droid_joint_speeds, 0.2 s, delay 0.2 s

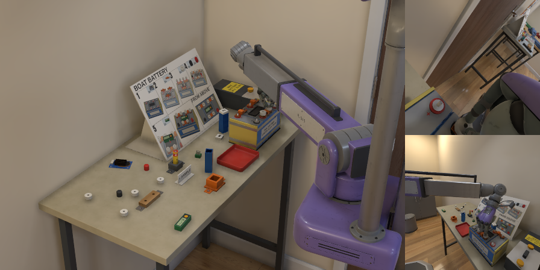R joints 43 89 251 -29 -113 126, 479 -523 138, 0 0 -100, -99 -10 0, 0, tips 9 38 120, 17 58 121, 6 33 75, -8 30 68, -17 31 61. Torso joints 697. Base. Camera -219 1504 1245, 37 -78 -50, -90 -44 0

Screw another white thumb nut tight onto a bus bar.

[0.00, 0.00, 0.000, 0.00, 0.00, 0.00, 0.83, 0.008, -0.019, 0.000, 0.001, 0.021, 0.003, 0.000, -0.002, -0.008, -0.001, 0.005, 0.018, 0.000, 0.000, 0.000, 0.000, 0.000, 0.000, 0.00]
